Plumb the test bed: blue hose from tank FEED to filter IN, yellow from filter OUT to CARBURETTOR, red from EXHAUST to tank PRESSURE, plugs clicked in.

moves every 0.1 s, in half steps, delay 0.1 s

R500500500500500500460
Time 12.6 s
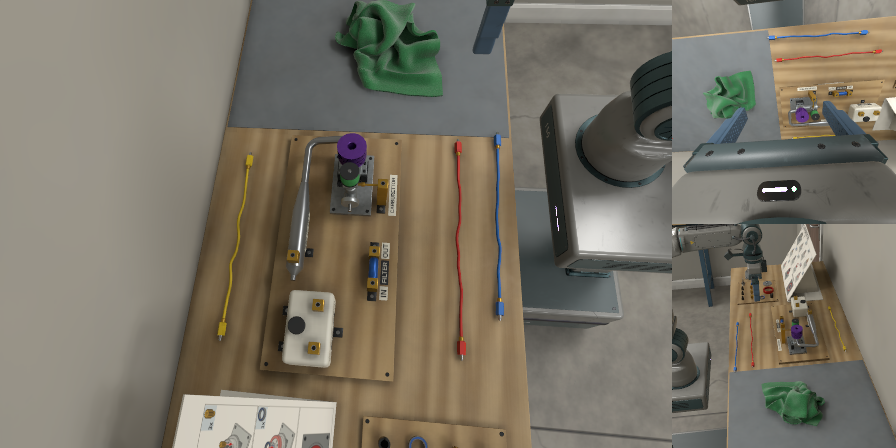C569 R535606356501600500492500400110e622558355

R503506494498504501460
R505516481496510500460
R512536461491520501460
R517558442486532499466
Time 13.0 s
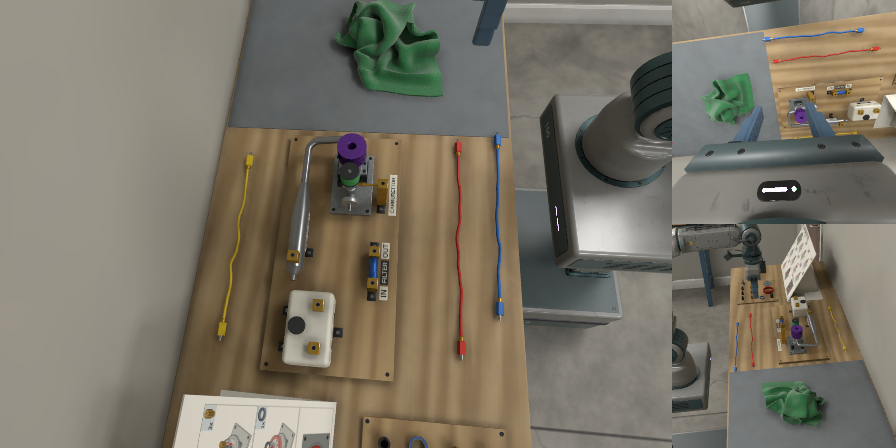C569 R536610352500600497484497401030e624558355

R524576426482544497500
R525588416476552495500
R528594412475556493500
R528596412474556492500
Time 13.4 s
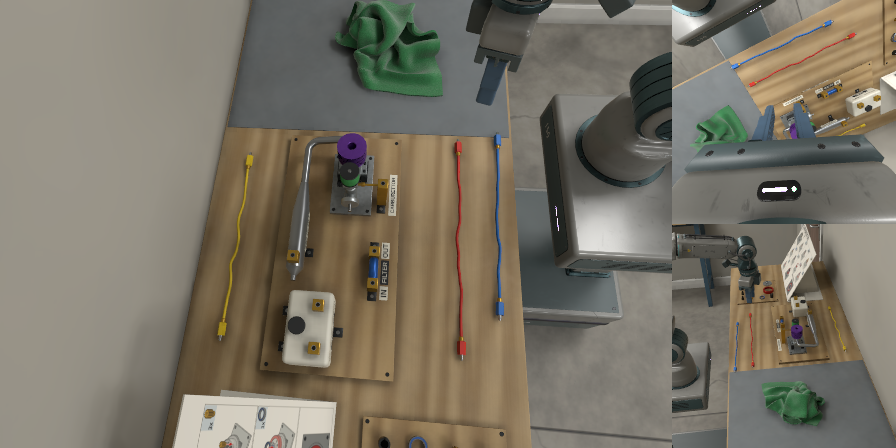C569 R541628335500598482450484415027e628558354

R528596412475556489500
R526596413474556487500
R526594413474554483500
R526594413473552481500
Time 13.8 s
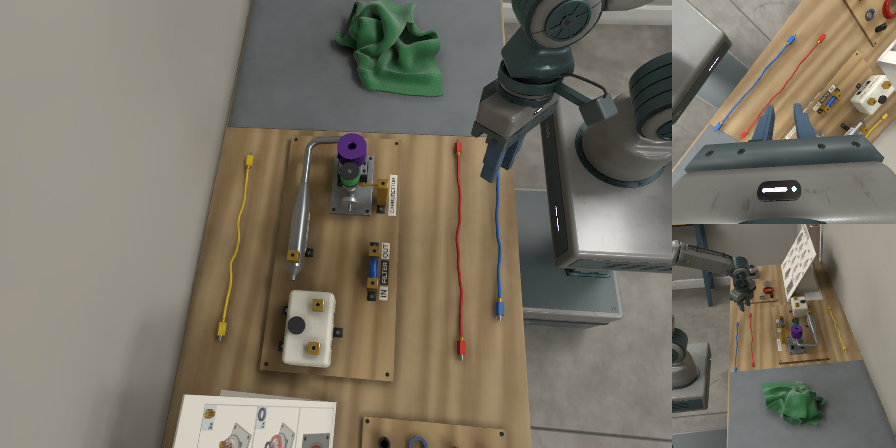C569 R547651314498593463416478450027e627558353

R526596413475552480500
R526596413474550478500
R525592416474548476500
R523590420474544476500
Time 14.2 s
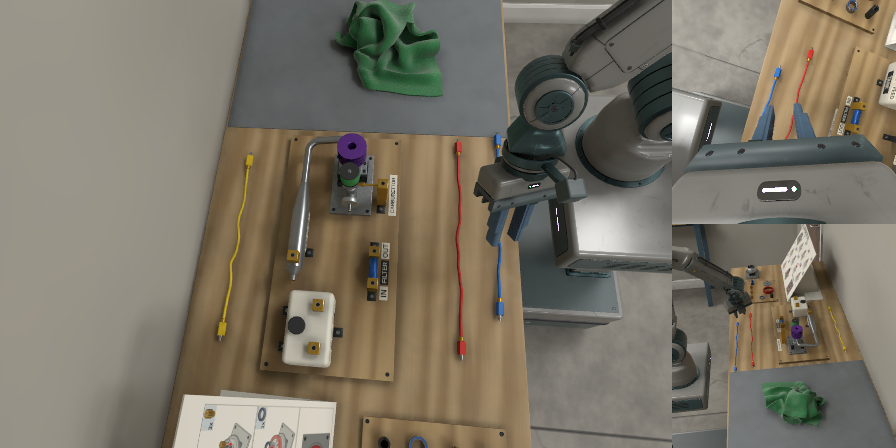C569 R552669298497586449403486482027e614558353

R519580429478536478500
R515568443485528481500
R509550460490520487500
R505532476494510494500
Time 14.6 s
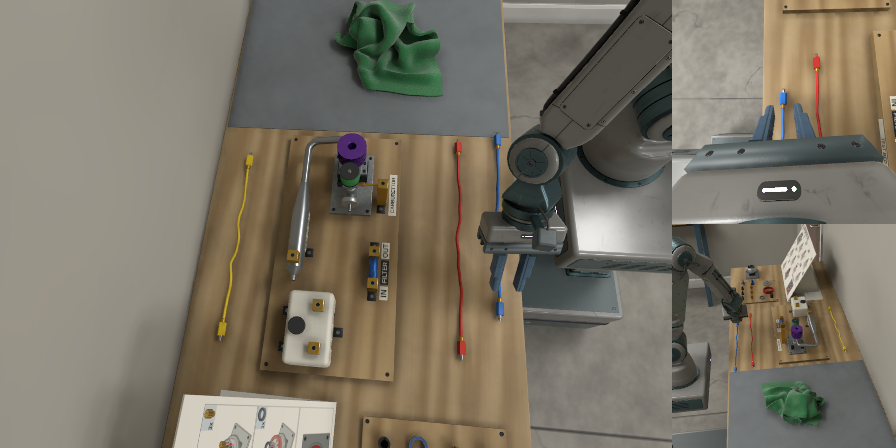C569 R556684285496580440400500506027e595562351

R501514490
R501504497
hold
hold
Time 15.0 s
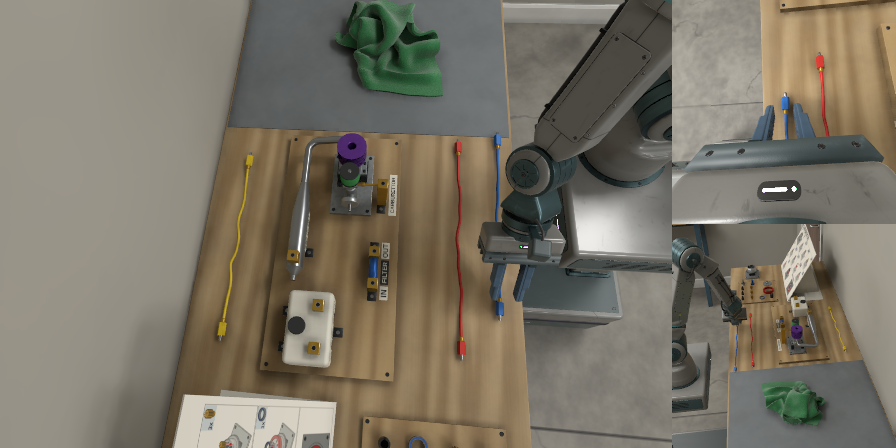C569 R556685284496579439400500507027e592563350

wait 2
R498502497500502500500
R498506492
R498508492499502498500
R498508492497502499500
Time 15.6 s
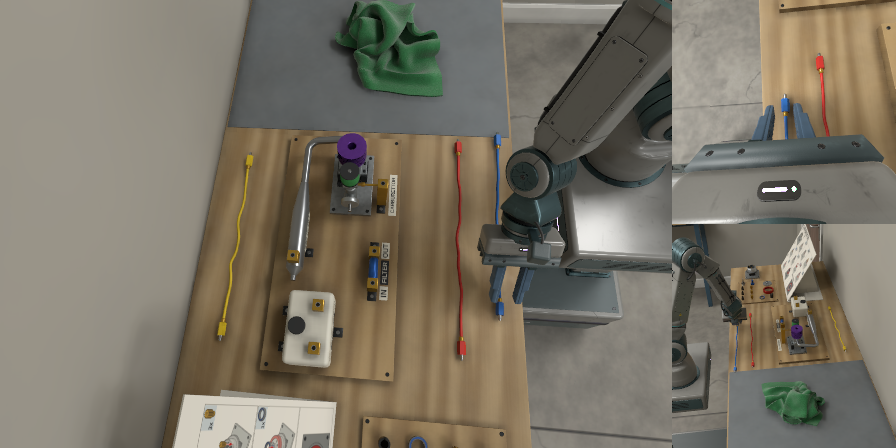C569 R556686283495579439400500508027e590564350

R498508492
R499510491500502500500
R498508492
R499508494500502500500
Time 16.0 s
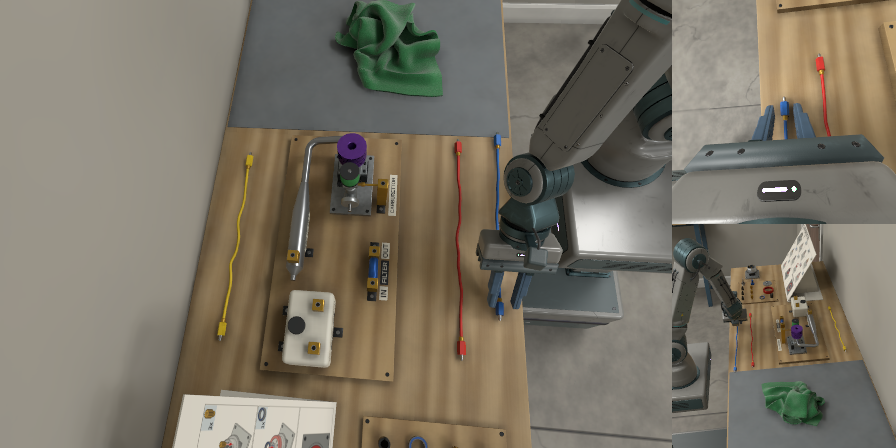C569 R555688281495579439400500509027e587565349

R499508494500502500500
R500508493
R499510494500502500500
R499512498
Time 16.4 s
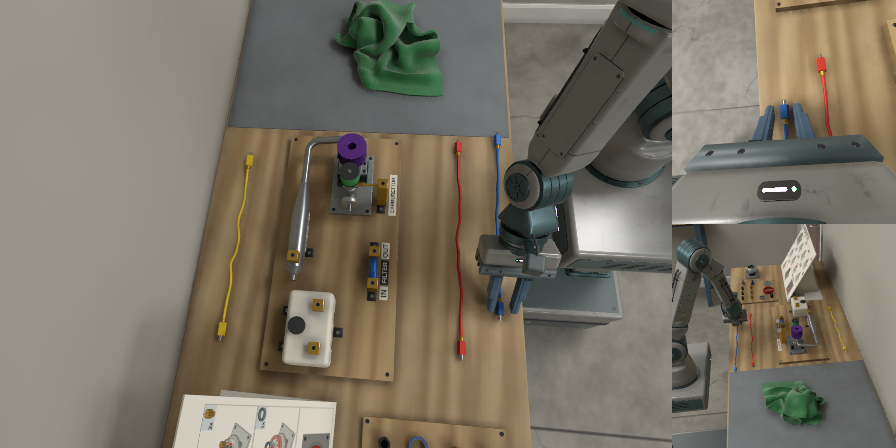C569 R555690280494579439401500511027e585566348

R500512500
R501510502
R500500500
hold
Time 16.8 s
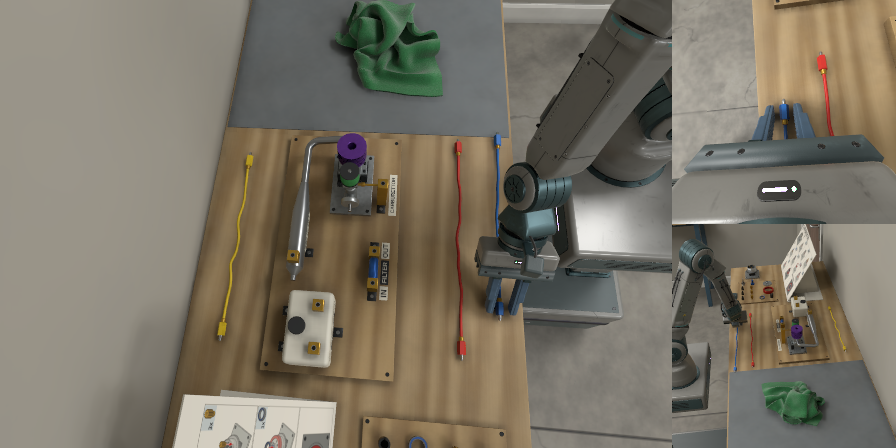C569 R555691280494579439401500511027e583566347

hold
hold
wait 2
R500500500500500500473
hold
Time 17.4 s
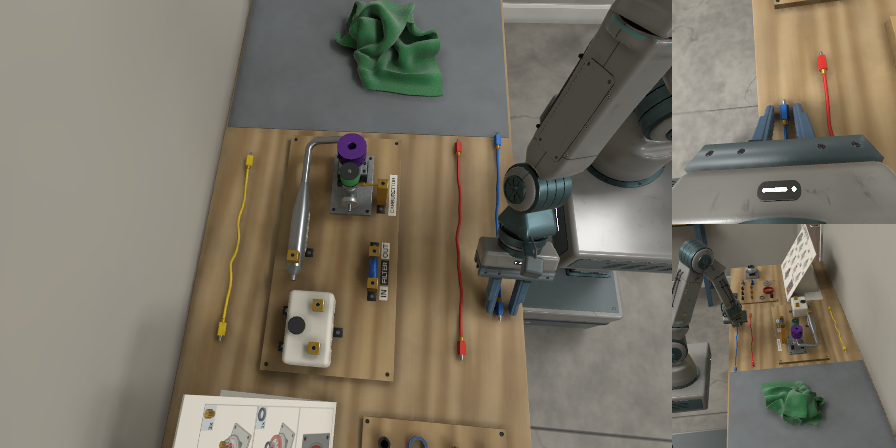C569 R555691280494579439401500511021e583567347

hold
hold
hold
R497492499
R492484498501498502500
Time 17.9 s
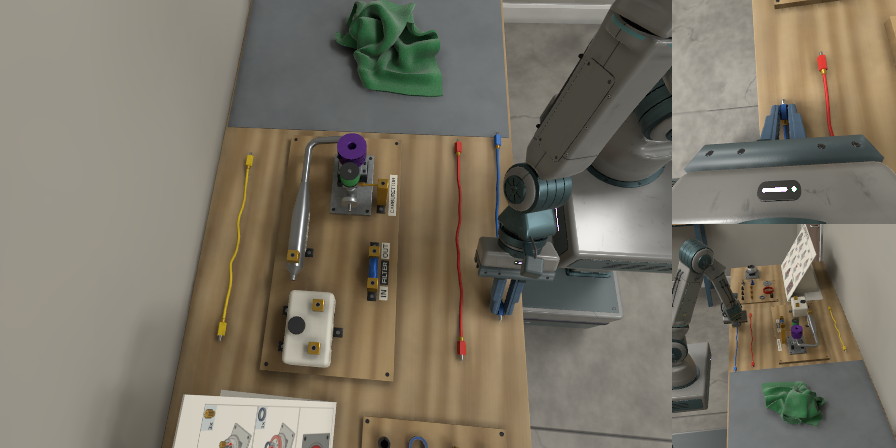C569 R555691279494579439401500511011e584566348

R475470493508494507500
R457460486515490514500
R439458482521486520500
R432464482525484523500e532494456
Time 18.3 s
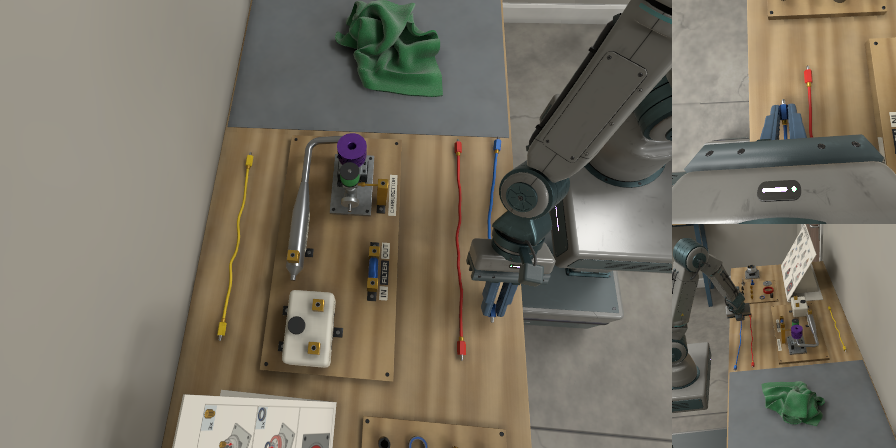C569 R545683277490585448401489501011e590564347

R427468482527484523500
R426470483533484525500
R417474488538484526500
R413476490547482529500
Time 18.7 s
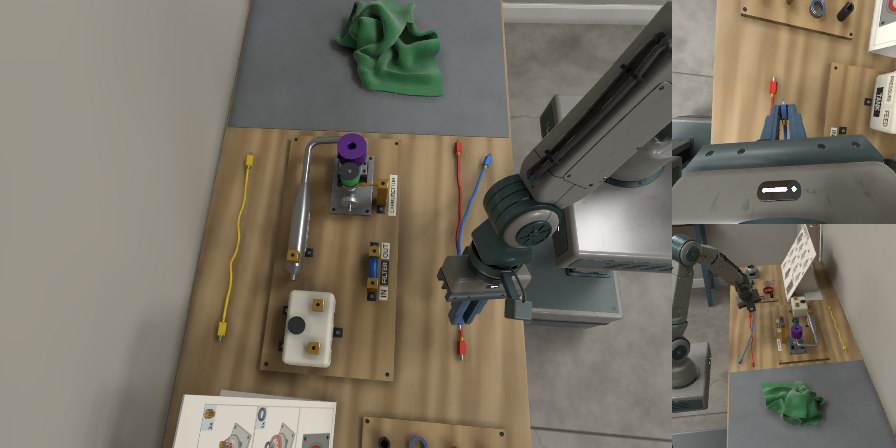C569 R530677274481592465404475487011e594565335

R408476493552482530500
R406476497558484529500
R406478501561484525500
R409478506564484523500
